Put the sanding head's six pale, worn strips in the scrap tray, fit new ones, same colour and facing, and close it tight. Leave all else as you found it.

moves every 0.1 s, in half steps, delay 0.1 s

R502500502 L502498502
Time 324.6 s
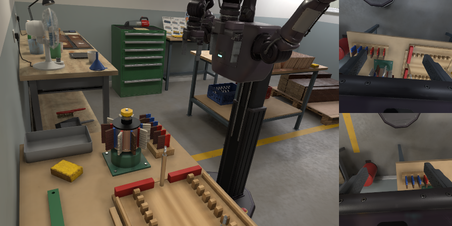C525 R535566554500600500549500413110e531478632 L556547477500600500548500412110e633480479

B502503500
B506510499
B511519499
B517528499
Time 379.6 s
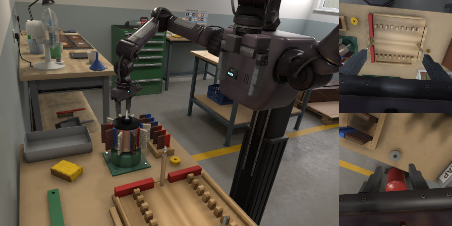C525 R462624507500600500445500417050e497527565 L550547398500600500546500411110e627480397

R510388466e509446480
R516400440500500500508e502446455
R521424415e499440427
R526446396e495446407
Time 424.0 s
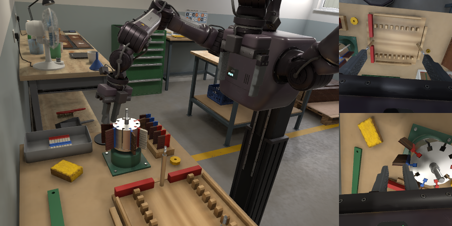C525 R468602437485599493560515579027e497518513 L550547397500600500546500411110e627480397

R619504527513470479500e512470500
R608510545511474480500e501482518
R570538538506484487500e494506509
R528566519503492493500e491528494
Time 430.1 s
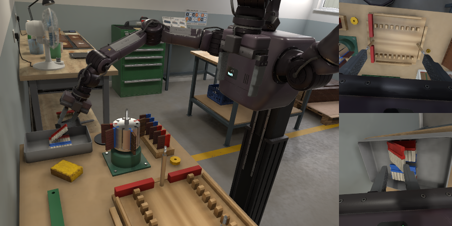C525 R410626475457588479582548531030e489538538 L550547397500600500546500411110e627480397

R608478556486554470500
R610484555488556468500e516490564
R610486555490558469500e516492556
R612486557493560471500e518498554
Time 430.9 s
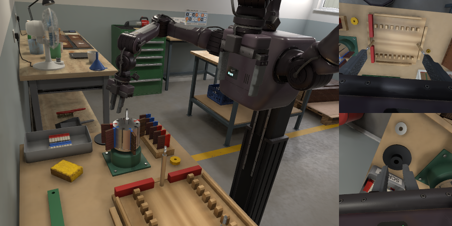C525 R461618500485599493581508441027e499534572 L550547398500600500546500411110e627480397

R612486557504562475500e527470538
R607492554504560477500e526474532
R580518538505544485500e514496520
R547542522504524491500
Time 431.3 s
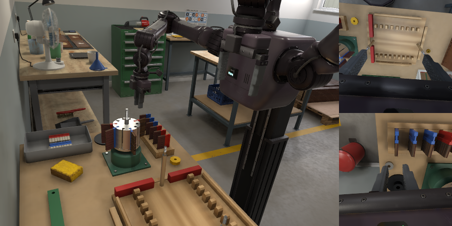C525 R482618511497600499551500414027e504531580 L550547398500600500546500411110e627479397

R520534511503512493500
hold
R502500500500500500500
hold
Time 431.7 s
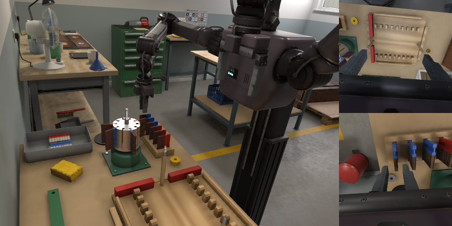C525 R484623512500600500546500411027e504532580 L549547397500600500546500411110e627480397

R504502501
R504524501
R504550499
R502560500
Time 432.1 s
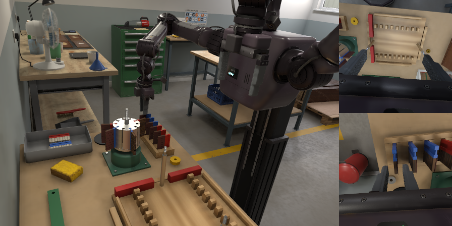C525 R485629512500600500546500411027e503534579 L550547398500600500546500411110e627480397

R502554500
R504530499
hold
hold
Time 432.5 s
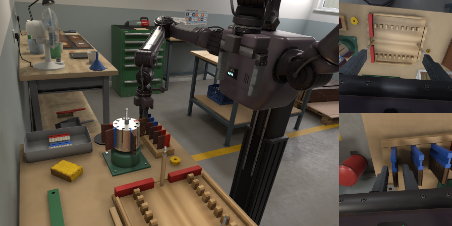C525 R485637512500600500546500411027e502537577 L549547398500600500546500411110e627480397

R502498502500500500473
hold
hold
hold
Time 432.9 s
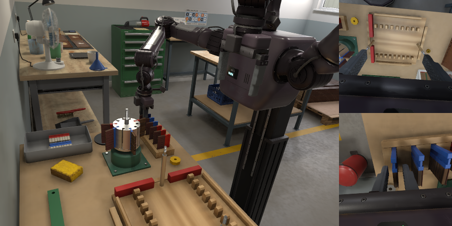C525 R485637512500600500546500411015e502537577 L550547398500600500546500411110e627480397

hold
hold
R502494500
R502478500
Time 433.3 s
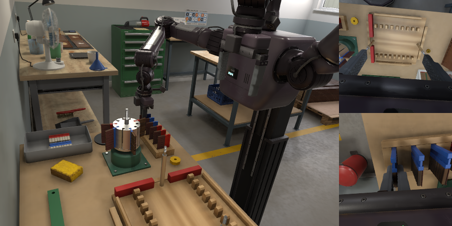C525 R485636512500600500546500411007e502537577 L550547398500600500546500411110e627480397

R502460500e505482505
R502454500
R504458501
R502474500
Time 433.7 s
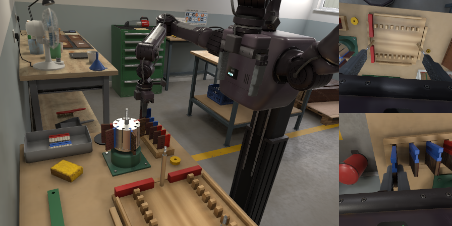C525 R485627512500600500546500411007e504534579 L550547398500600500546500411110e627480397

hold
hold
hold
hold
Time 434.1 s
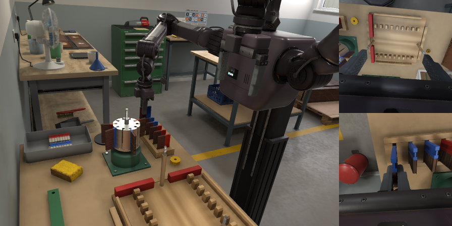C525 R485626512500600500546500411007e504533579 L550547398500600500546500411110e627480397

hold
R504456501
R504416497500496500500
R507406480500474500500e502448487
R507414462500448500500e496426466
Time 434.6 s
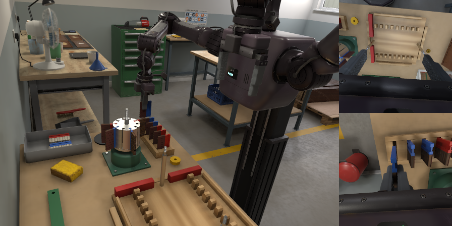C525 R485615511500600500550500413007e505528579 L550547398500600500546500411110e627480397

R509436448500428500500e489434451
R509462439502416500500e481452442
R509472435500410500500e481462438
R511474437500408500500e483468442
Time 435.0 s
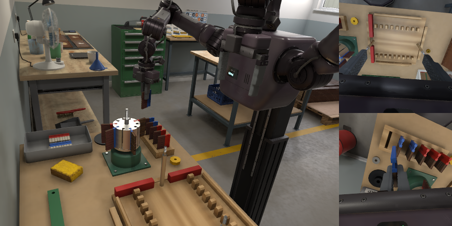C525 R486603501500600500585500447007e503518571 L550547398500600500546500411110e627480397

R511474439498408500500e489466441
R511474437498410500500e491468441
R511472437500410500500e493472438
R511474437500410500500e498470435
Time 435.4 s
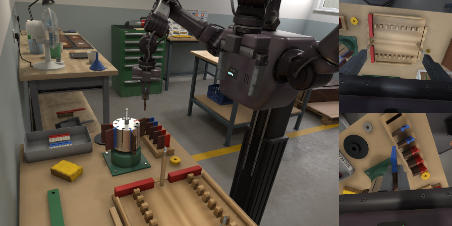C525 R488597485500600500597500524007e500508555 L550547398500600500546500411110e627480397

R511474437498410500500
R509472437498408502500
R509472439500408502500
R511474439500410500500e514470434
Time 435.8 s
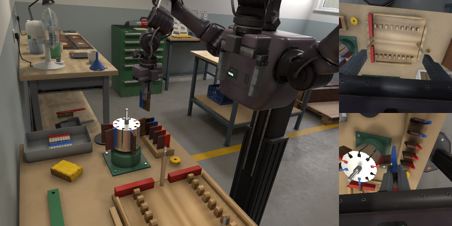C525 R490591471500600500558500581007e501502541 L550547397500600500546500411110e627480397

R511482439498410500500e517474436
R510494441498414500500
R507524458500434500500
R504546475500460500500
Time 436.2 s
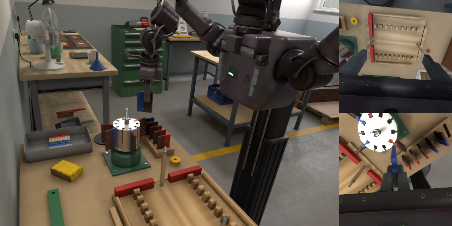C525 R492589457500600500496500600007e504499528 L550547397500600500546500411110e627480397

R500534490498482500500
R500510502
R503500506
hold
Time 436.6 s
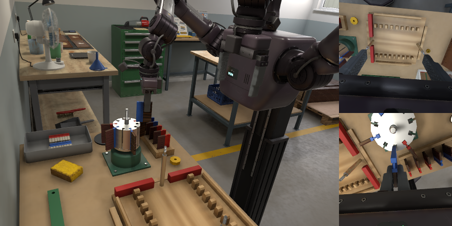C525 R492595455500600500483500599007e503500527 L550547397500600500546500411110e627480397

hold
R500506502
R498514502
R500518502
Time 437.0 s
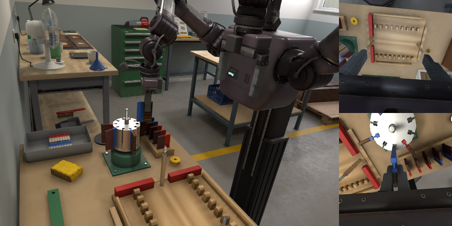C525 R492596455500600499483500599007e502501526 L550547397500600500546500411110e627480397

R501520504
R501536504500500502500
R502554502
R502564502
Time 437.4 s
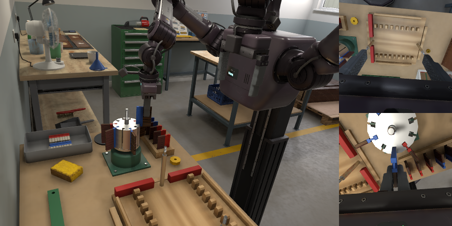C525 R492604455499600500483500599007e500505524 L550547397500600500546500411110e627480397

R500564502
R500550502
R503534504
R503516504
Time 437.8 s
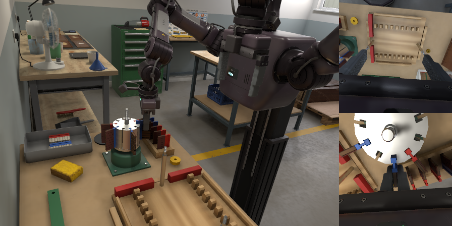C525 R492615455499600500483500599007e497511522 L550547397500600500546500411110e627480397

R502504502
hold
hold
hold
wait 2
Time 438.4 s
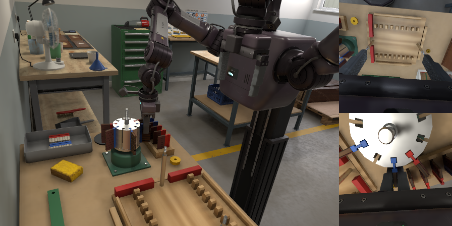C525 R492618455499600500483500599007e497512521 L550547397500600500546500411110e627480397

R500498502
hold
hold
R501500504500500500519
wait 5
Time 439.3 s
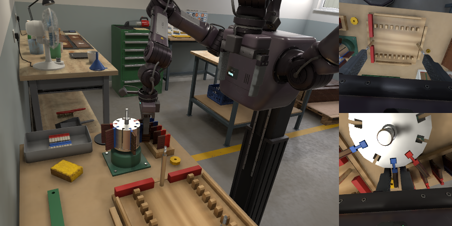C525 R492618455499600500483500599026e497512521 L550547397500600500546500411110e627480397

hold
hold
R502456502
R501414504500504500500
R503400516500526500500
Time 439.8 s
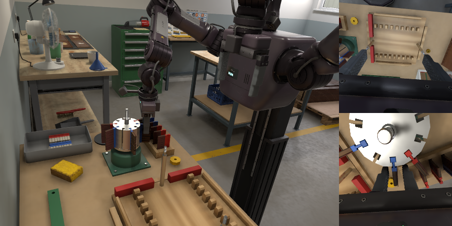C525 R491611455499600500484500599026e498508524 L550547397500600500546500411110e627480397

R505408528500552500503e513466540
R503442538500572500500e506484542
R502478544500584498500e495506542
R502502546500590498500e487520541
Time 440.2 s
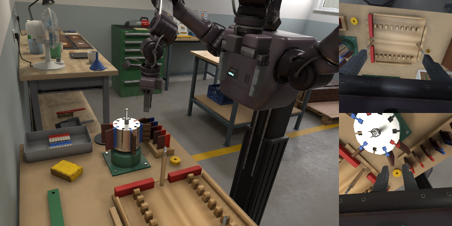C525 R492596460499600500519501598026e500503532 L550547397500600500546500411110e627480397

R502514546500590500500e487524539
R502522546500590500500e490522536
R504526546500592500500e498510533
R506528546500590500500e498512533
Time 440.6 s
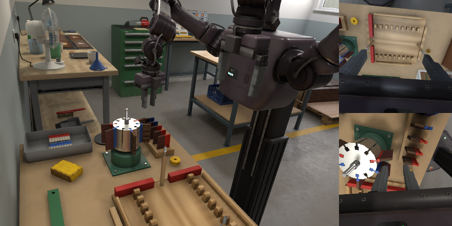C525 R492598470499600500578501563029e498508542 L550547397500600500546500411110e627480397

R506528544500590500500e492524536
R504530544500592498500e492530536
R502530544500592498500e495530538
R502530546500590500500e497530537
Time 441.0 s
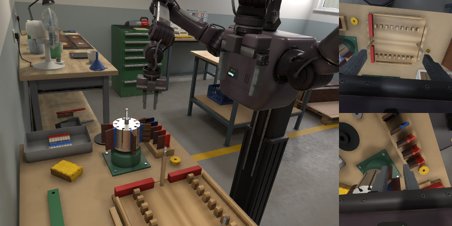C525 R493606481500600500599500488029e497514553 L550547397500600500546500411110e627480397

R504530546500590500500e499528537
R504532544500590500500
R506538542500586500500
R504552532500566500500
